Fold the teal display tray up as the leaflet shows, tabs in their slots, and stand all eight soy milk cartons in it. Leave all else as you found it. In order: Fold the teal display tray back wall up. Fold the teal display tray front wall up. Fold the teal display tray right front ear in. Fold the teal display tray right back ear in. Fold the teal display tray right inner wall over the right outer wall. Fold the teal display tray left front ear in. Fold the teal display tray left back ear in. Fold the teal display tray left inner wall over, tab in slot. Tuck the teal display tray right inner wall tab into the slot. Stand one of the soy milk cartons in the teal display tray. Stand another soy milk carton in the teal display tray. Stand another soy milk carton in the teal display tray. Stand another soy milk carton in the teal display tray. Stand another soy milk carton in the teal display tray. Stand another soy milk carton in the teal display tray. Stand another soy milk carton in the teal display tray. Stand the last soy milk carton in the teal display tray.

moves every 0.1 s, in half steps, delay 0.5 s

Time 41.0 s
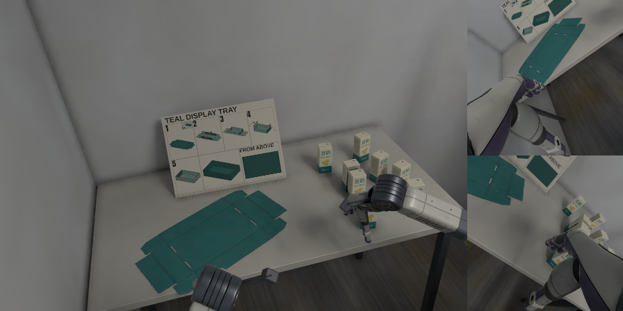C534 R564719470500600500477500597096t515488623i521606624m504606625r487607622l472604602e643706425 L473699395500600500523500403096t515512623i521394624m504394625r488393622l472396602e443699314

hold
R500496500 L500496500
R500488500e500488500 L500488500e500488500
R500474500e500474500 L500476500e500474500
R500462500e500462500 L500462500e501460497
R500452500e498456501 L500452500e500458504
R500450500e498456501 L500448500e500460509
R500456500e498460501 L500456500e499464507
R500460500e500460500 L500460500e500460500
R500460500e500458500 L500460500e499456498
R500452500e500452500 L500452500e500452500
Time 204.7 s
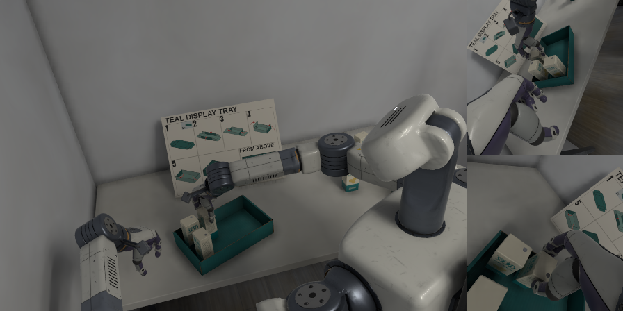C534 R454723499500600501444499583042t516517625i524574625m506573625r490543556l478542551e552668486 L423705437500600500457500410031t515485625i515422625m506456574r490460566l478461560e434667340

R502500499t500499500i500501500m500501500
R500492500t500497500i500503500m500503500
R500462500t500495500i500505500m500505500
R505428502t500491500i500511500m500511500r500499502l500498504e509458511
R543420518500502500500t500495500i500508500m500508500r500498506l500499503e539452537
R587432533500506500500t500498500i500504500r500499504l501498506
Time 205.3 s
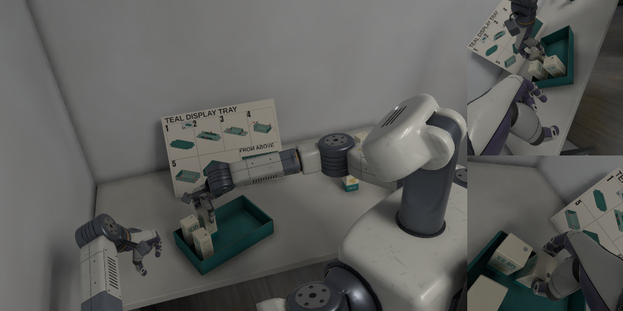C534 R454723499500600501444499583043t515516624i524574625m506574625r490543556l478542551e552668486 L423705437500600500457500410031t515485625i515422625m506456574r490460566l478461560e434667340

R623464547497510499500t500501500l501500503
R635484555497512499500r500500502l500500503
R642498556499514498500l500500502e629496560
R640498552499512498500r500500502e630494548
R640498552499512498500r500500502e634496538
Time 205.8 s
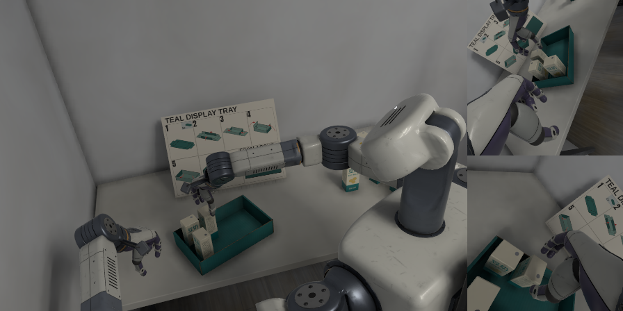C534 R459711501500600501444499583062t515508625i524585625m507585625r490541560l478540554e559661492 L423705437500600501457501410031t515485625i515422625m506456574r490460566l478461560e434667340

R643500553497514499500r500500502l501500501e633498527
R644500555499514498500r500500502e633498516
R641500554499514498500e632500506
R641500554499514498500r500499501e634498496
R640502552500514500500r500499501e634500485
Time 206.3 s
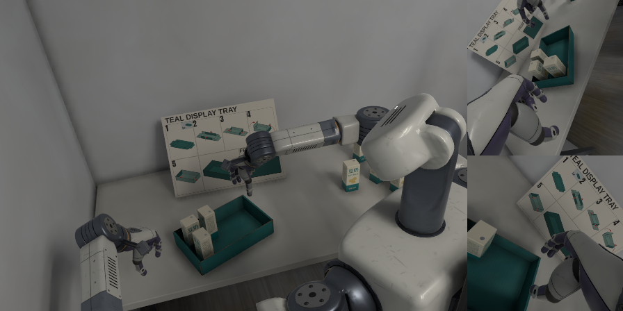C534 R491707513500600501453499588061t515509625i524585625m507585625r490541563l478540558e589660506 L423705437500600500457500410031t515485625i515422625m506456574r490460566l478461560e434667340

R640504552500514500500e632502475
R639508553500514500500e627500466
R639514553499514498500e620498459
R636516552499512498500
R628516549499512498500
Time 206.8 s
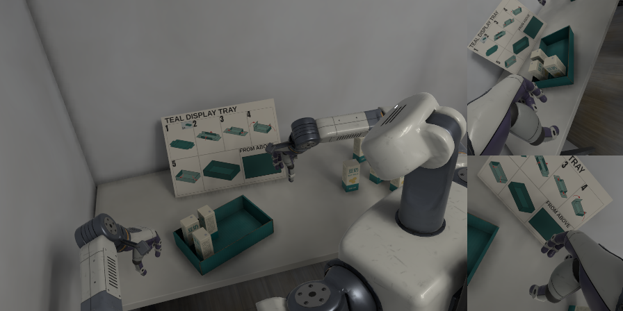C534 R526707526500600500463500593061t515509625i524585625m507585625r490541565l479540559e622660507 L423705437500600500457500410031t515485625i515422625m506456574r490460566l478461560e434667340

R617518544500510500500
R593516535500506500500
R572512527
R541506517
hold
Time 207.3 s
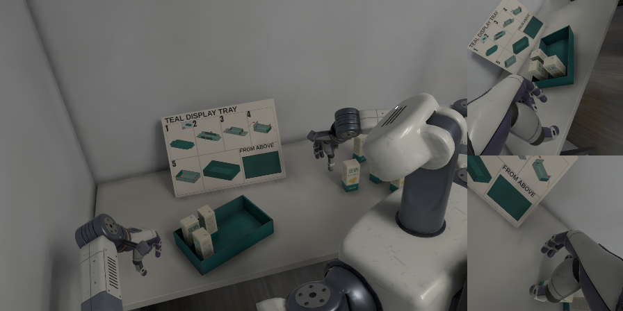C534 R560709539500600500474500597061t515509625i524585625m507585625r490540566l479540559e651660496 L423705437500600500457500410031t515485625i515422625m506456574r490460566l478461560e434667340

hold
hold
R498530501500504500500t500505500i500495500m500495500
R499558503500506500500
R499566503i500495500m500495500
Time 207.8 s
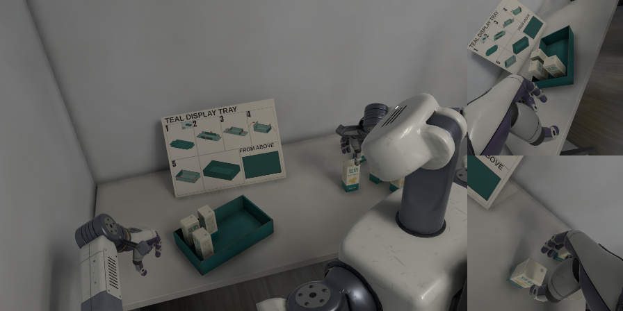C534 R578712545500600500477500597061t515509625i524585625m507585625r490540566l479540559e661660489 L423705437500600500457500410031t515485625i515422625m506456574r490460566l478461560e434667340

R501550502500502500500t500504500i500495500m500495500
Rt500504500i500495500m500495500
R499508498t500504500i500495500m500495500
Rt500504500i500495500m500495500
Rt500504500i500495500m500495500
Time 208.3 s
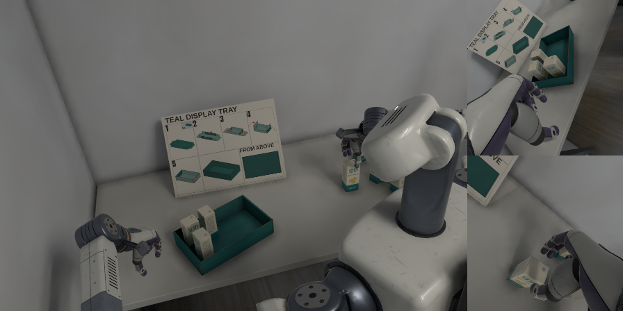C534 R578719546500600500480500598053t515513625i524580625m507580626r490540566l479540559e660662490 L423705437500600500457500410031t515485625i515422625m506456574r490460566l478461560e434667340

Rt500504500i500495500m500495500
Rt499500500i500495500m500495500
Rt500499500i500495500m500494500
R500496500t500506499i500498499m500498499
R500480500t501515497i499496499m500497498r500500498l500500499
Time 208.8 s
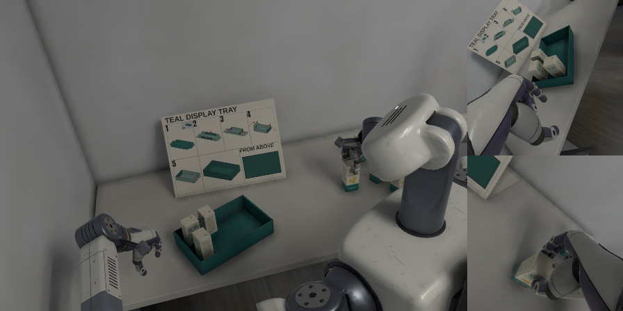C534 R578724546500600500480500598040t515518625i524573625m506573626r490540566l479540559e660662490 L423705437500600500457500410031t515485625i515422625m506456574r490460566l478461560e434667340

R500458500t502523495i499494498m499494497r500500497l500500497
R500422500t502522495i499491498m499491497
R498404496i499489497m499489496r500500497l501500498e504476498
R498424496r500500497l501501498
R499466498l501501498
